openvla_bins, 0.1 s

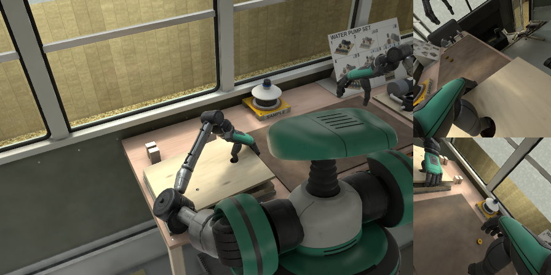R 514 -139 1323, 4 79 61, -75 -38 54, 77, tips 15 1 124, 21 93 125, 4 93 125, -12 94 122, -27 92 108. L 140 88 1351, 9 87 48, -95 22 -23, 34, tips 16 -23 122, 22 -78 124, 4 -67 122, -12 -74 119, -27 -81 109. Base. Camera 950, -6 -79 -60

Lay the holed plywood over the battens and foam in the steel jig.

128 128 128 128 128 128 205 128 128 128 128 128 128 128 128 128 128 128 128 128 128 128 128 128 128 128 127 128 90 129 132 129 128 125 128 128 127 128 128 127 128 128 127 128 128 128 128
